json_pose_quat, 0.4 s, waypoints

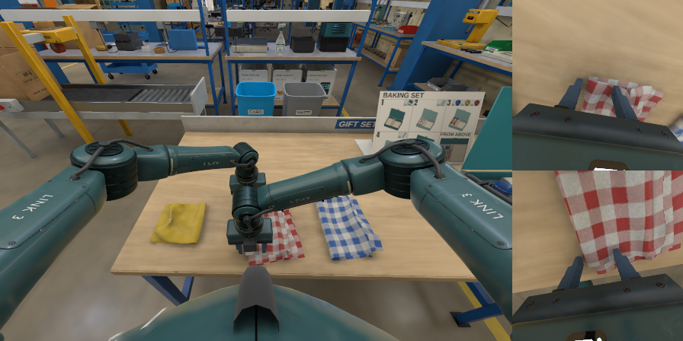R 360 12 21, 0 -4 -100, 2 -100 4, 56. L 524 20 21, 0 -6 -100, 5 -100 6, 53. Base. Head 0 43. Camera 112 0 557, 73 0 -68, 0 -100 0
{"right": {"position": [0.360, 0.012, 0.021], "rotation": [0.020, 1.000, 0.012, 0.000], "gripper": 0.056}, "left": {"position": [0.524, 0.020, 0.021], "rotation": [0.029, 0.999, 0.023, 0.000], "gripper": 0.053}, "base": [0.000, 0.000, 0.000], "head": [0.001, 0.749]}

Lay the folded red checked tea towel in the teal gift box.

{"right": {"position": [0.360, 0.012, 0.017]}, "left": {"position": [0.524, 0.020, 0.017], "rotation": [0.028, 0.999, 0.023, 0.000]}, "head": [0.017, 0.751]}
